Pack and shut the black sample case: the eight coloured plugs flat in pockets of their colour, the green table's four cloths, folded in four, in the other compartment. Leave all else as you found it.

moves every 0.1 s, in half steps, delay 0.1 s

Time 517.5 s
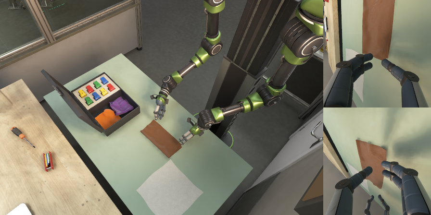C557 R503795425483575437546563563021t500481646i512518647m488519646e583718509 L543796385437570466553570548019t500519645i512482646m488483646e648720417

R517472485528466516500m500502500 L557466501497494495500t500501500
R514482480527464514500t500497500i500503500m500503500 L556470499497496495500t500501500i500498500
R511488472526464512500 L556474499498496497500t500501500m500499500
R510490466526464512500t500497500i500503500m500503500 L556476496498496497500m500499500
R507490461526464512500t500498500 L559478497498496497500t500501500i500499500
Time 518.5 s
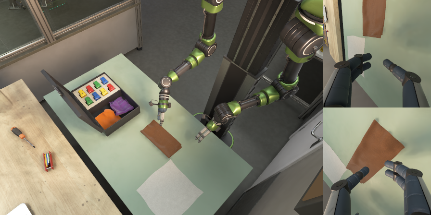C557 R507788413491593464492536593037t500472646i512526647m488526647e571720505 L567784383444573460554568549027t500523645i512479647m488479646e669714427

R502498457526462508500t500498500 L564482494498496497500t500501500m500499500
R503502458525462503500t500498500i500503500m500503500 L566482493498496497500t500501500m500499500
R503506458524460502500t500498500 L568482492498496497500m500499500
R501510460523460500500t500497500i500503500m500503500 L569484491498496497500t500501500i500499500m500498500
R500516458523458500500 L571486490497496495500
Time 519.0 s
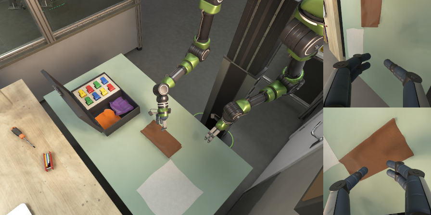C557 R508789405494597477468520593043t500470646i512529647m488529647e562721496 L579781382446573459554568550030t500524645i512477647m488477647e675710433

R498518459522458498500t500497500i500503500m500503500 L573488489t500502500i500498500m500498500
R498522459523458500500m500502500 L573490486496496498500
R500524461522460498500t500497500i500502500m500502500 L572492487496496498500t500502500i500498500
R500522465521466499500t500498500m500502500 L564494490t500501500m500499500
R500518472516474500500 L550496493498498497500
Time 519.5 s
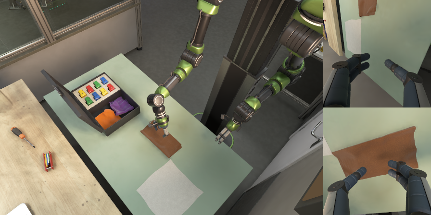C557 R508793397499600493442505581049t500466646i512533647m488532647e550719481 L593779379449574456554567550034t500526645i512475647m488475647e676705448

R500510484509484499500 L532496495
hold
hold
hold
hold
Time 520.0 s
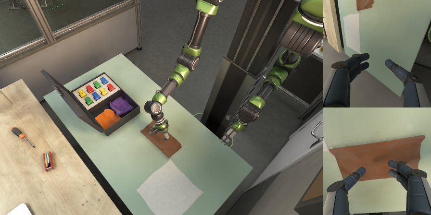C557 R507796393500600500432500574051t500465646i512533647m488534647e545717473 L599778377450574455555567550035t500527646i512474647m488475647e673702456

R502514508501496502500 L501500502
R504528511501492502500
R504540511
R503540505501496502500
R502534503
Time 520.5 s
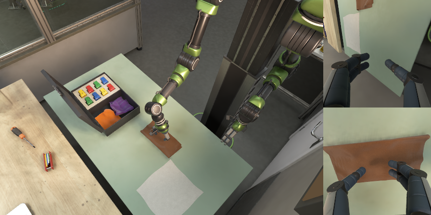C557 R508801395499600500430499571051t500465646i512533647m488534647e544716472 L599778378450574455555567550035t500527646i512474647m488475647e673702456

R501528502
R502520503
R501516502
R501510502
R501508502
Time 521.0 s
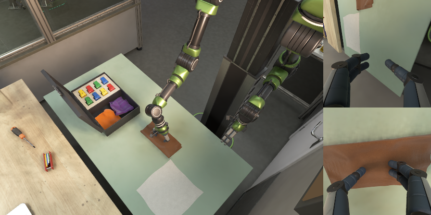C557 R508805395499600501430499571051t500465646i512533647m488534647e543716471 L599778377450574455555567550035t500527646i512474647m488475647e673702456

hold
R501504502
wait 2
Ri500501500
hold
Rt500502500i500498500m500498500
Rt500507499i500494499m500495499
Rt500512497i500490498m500491498
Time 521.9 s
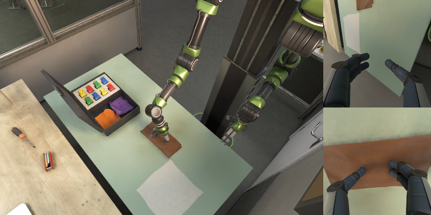C557 R508806395499600500430499571050t500466645i512533647m488533647e543716471 L600778378450574455555567550035t500527646i512474647m488475647e673702456

Rt500511497i500491498m500491498
Rt500511498i500491499m500491499
Rt500505500i500495500m500495500
Rt500502501
R501498502m500499501
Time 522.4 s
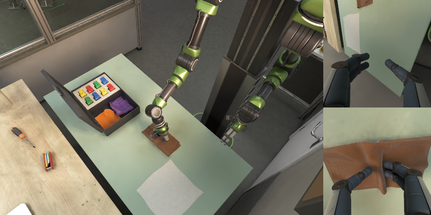C557 R508806395499600501430499571024t500480643i512521645m488522645e543716470 L599778378450574455555567550035t500527646i512474647m488475647e673702456

Rt500499501i500499501
Rt500498501i500500501m500501501
Rt500496502i500502501m500502501
Rt500496502m500501501
Rt500499502i500500501m500499501
Rt500503499i500496499m500497499
Rt500510497i500491498m500492498
Rt500513495i500489497m500490497
Rt500509497i500493498m500493498
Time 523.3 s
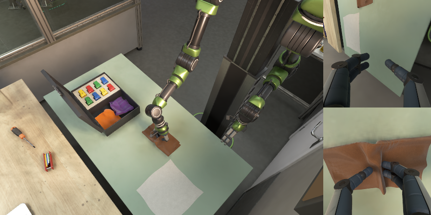C557 R508806395499600501430499571016t500484643i512517645m488518645e543716471 L599778378450574455555567550035t500527646i512474647m488475647e673702456

Rt500502500i500497500m500497500
hold
Rt500497502i500501501m500501501
Rt500502500i500498500m500498500
Rt500504499i500497499m500497499
Rt500503499
Rt500500501i500499500m500499500
Rt500498502i500501501m500501501
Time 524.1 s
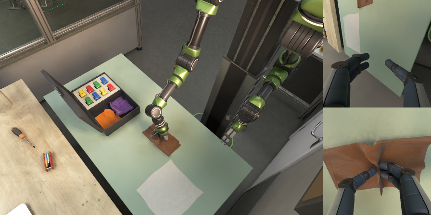C557 R508806395499600501430499571003t500491642i512510644m488511644e543716470 L599778377450574455555567550035t500527645i512474647m488475647e673702456

Rt500497502i500502502m500502502
hold
Rt500498501
Rt500498501
Rt500500501
Rt500502500i500498500m500498500
Ri500497499
R501500502t500503499m500497499
Ri500497499
Ri500498500
Rm500498500
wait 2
Rt500502500
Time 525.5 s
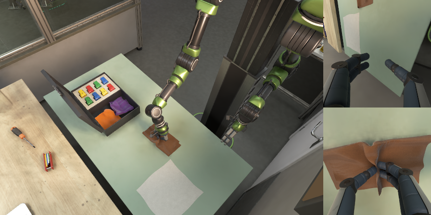C557 R508806395499600501430499571001t500491644i512508645m488509646e543716471 L599778378450574455555567550035t500527645i512474647m488475647e673702456

Ri500499500
hold
Ri500498499m500498499
Rt500502499
hold
Ri500498500m500498500
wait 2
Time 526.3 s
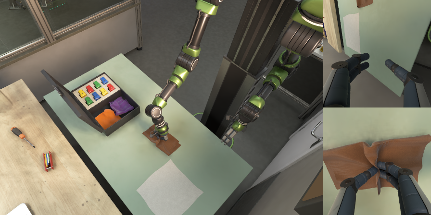C557 R508806395499600501430499571000t500492644i512508645m488509645e543716471 L599778377450574455555567550035t500527646i512474647m488475647e673702456

R501494502
R501490502
R501484502
R501478502
R501474502
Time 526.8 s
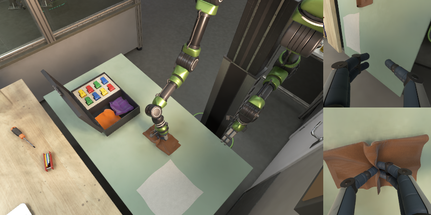C557 R508805395499600501430499571000t500492644i512507646m488508646e543716471 L599778377450574455555567550035t500527645i512474647m488475647e673702456

R501470502
R501468502t500502500
R501466502
R501466502
R501470502i500498499m500498499
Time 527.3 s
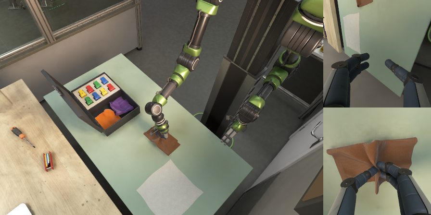C557 R508799395499600501430499571000t500493644i512507646m488508646e545717473 L599778378450574455555567550035t500527645i512474647m488475647e673702456

Rt500502499
R503490501
hold
hold
R501498502
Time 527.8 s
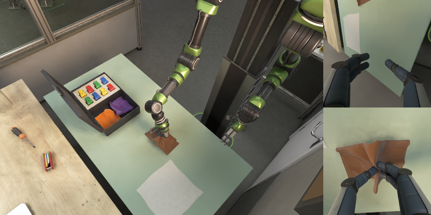C557 R508796395499600501430499571000t500493644i512507646m488508645e545717474 L599778378450574455555567550035t500527646i512474647m488475647e673702456

hold
R501494502
R501488502
R501480502
R501470502
R501464502499502498500
R500458500
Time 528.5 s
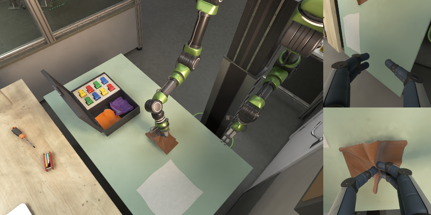C557 R508793395499600501430499571000t500493644i512507646m488508645e546717475 L599778377450574455555567550035t500527646i512474647m488475647e673702456

R500456500
R500456500499502498500
R498456501
R498458501496502498500
R497458499496502498500
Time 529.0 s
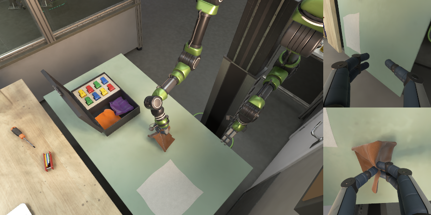C557 R508784394500600500431500572000t500493644i512507646m488508645e547718476 L599778378450574455555567550035t500527646i512474647m488475647e673702456

R497458499496502498500
R495456499498502497500
R493458497498502497500
R493462497498502497500
R493468497496502498500
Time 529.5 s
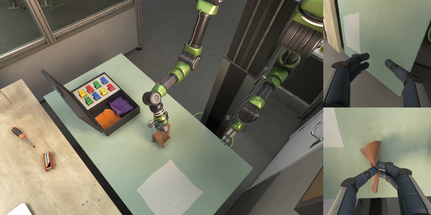C557 R507776394502600498432503573000t500493644i512507645m488508645e546718476 L599778378450574455555567550035t500527646i512474647m488475647e673702456

R495476499
hold
hold
hold
hold
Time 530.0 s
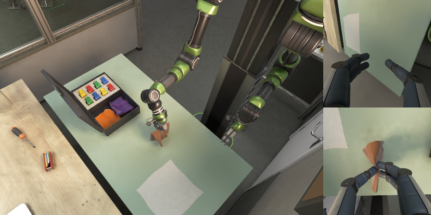C557 R506772393503600496433505574000t500493644i512507645m488508645e546718476 L599778378450574455555567550035t500527645i512474647m488475647e673702456

hold
hold
hold
hold
hold
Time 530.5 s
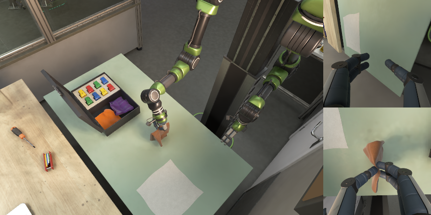C557 R505772393503600496433505574000t500493644i512507645m488508645e546718476 L599778378450574455555567550035t500527646i512474647m488475647e673702456

hold
hold
hold
hold
hold
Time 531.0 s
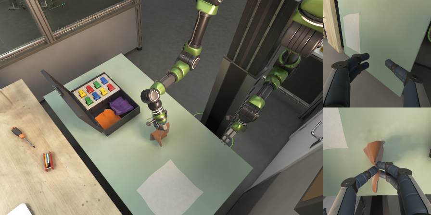C557 R505772393503600496433505574000t500493644i512507645m488508645e546718476 L599778378450574455555567550035t500527645i512474647m488475647e673702456

hold
hold
hold
hold
B500499500
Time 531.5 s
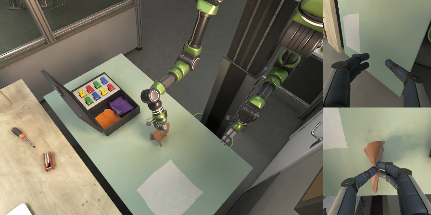C557 R506772393503600496433505574000t500493644i512507645m488508645e546718476 L599778378450574455555567550035t500527646i512474647m488475647e673702456

B501492500
B504480501
B507465501
B510453501
B511445501
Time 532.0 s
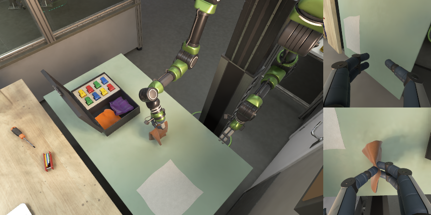C557 R501771397502600497433504574000t500493644i512507645m488508645e539718480 L595779381450574455554567550035t500527646i512474647m488475647e667702460

B512441502
B511442502
B510448501
B508458501
B506471501
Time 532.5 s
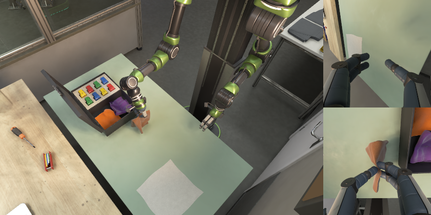C557 R475772415504600496432506573000t500493644i512507645m488508645e516718498 L569778400451574454555567550035t500527645i512474647m488475647e643702479

B503486501
hold
hold
hold
hold
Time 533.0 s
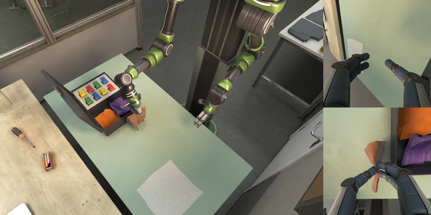C557 R470772419503600496432505573000t500493644i512507645m488508645e509718502 L564778404451574454554567551035t500527646i512474647m488475647e636702484

hold
hold
hold
hold
R504498500
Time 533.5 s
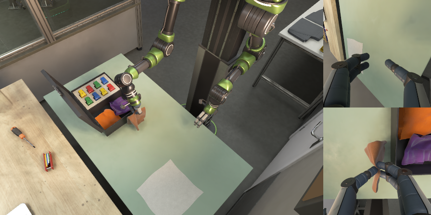C557 R470772419503600496432505573000t500493644i512507645m488508645e509718502 L564778404451574454555567550035t500527646i512474647m488475647e637702483

hold
hold
hold
hold
hold
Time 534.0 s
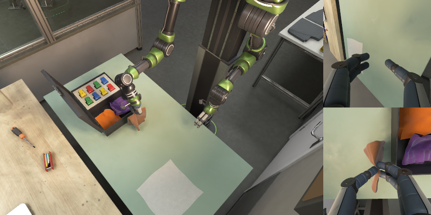C557 R470772419503600496432505573000t500493644i512507645m488508645e509718502 L564778404451574455554567551035t500527646i512474647m488475647e637702483

R494500506499500498500
R490500511495502496500
R481502519493502492500
R475502524489502490500
R469504530488504488500
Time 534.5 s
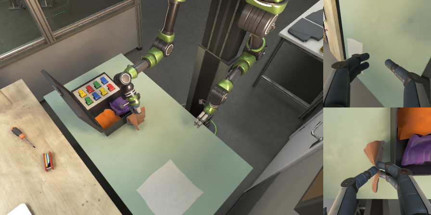C557 R469772420505600494433508574000t500493644i512507645m488508645e509718503 L564778404451574455554567551035t500527645i512474647m488475647e637702483

R468506531487504487500
R468508531487504487500
R468510531487504487500
R468510531486504488500
R470512532485504486500
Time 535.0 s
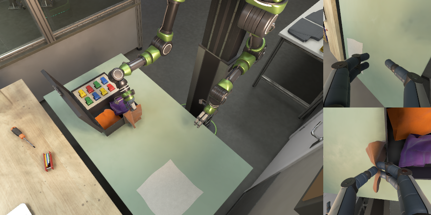C557 R462773426514598485436520574000t500493644i512507645m488508645e507718505 L564778404451574455554567550035t500527645i512474647m488475647e637702483

R470514532485504486500
R472516531486504485500
R472518531486504485500
R475520532486504485500
R475520532486504485500
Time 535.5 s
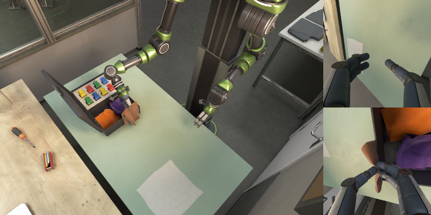C557 R456777432523594475441534573000t500493644i512507645m488508645e503717507 L564778404451574455554567550035t500527646i512474647m488475647e637702483

R475520532487502487500
R475518532489502490500
R474520530490500492500
R476520531493500492500
R475518529494500494500
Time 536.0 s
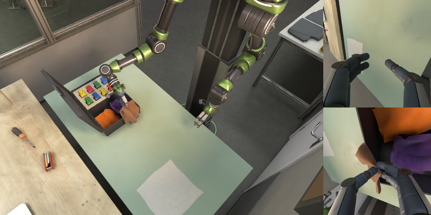C557 R451781438531589466445545570000t500493644i512507645m488508645e498716508 L564778404451574455554567550035t500527646i512474647m488475647e637702483

R481516526495500496500
R485512521496500498500
hold
R497502507
hold
